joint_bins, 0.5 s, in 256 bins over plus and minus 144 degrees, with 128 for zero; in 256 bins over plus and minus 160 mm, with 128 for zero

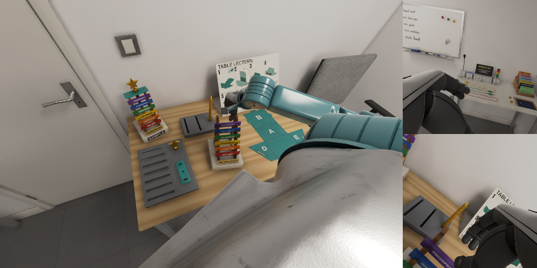R joints -26 60 21 137 28 -82 63, 351 -435 1049, 7 -4 -100, 84 -53 8, 22, tips 15 28 125, 21 65 125, 4 65 126. L joints 26 119 -5 138 -118 89 -22, 381 484 1344, 75 14 -64, 15 -99 -4, 96, tips 15 12 123, 21 -106 124, 4 -106 125. Torso joints 428. Base. Head -42 51. Camera 90 -51 1479, 47 -42 -77, -67 -75 0

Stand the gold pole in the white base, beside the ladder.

128 127 122 122 111 145 126 78 128 127 128 128 129 128 128 129 128 128 128 128 128 128 128 128 255 128 128 128 128 128 128 128 128 128 127 128 128 128 128 128
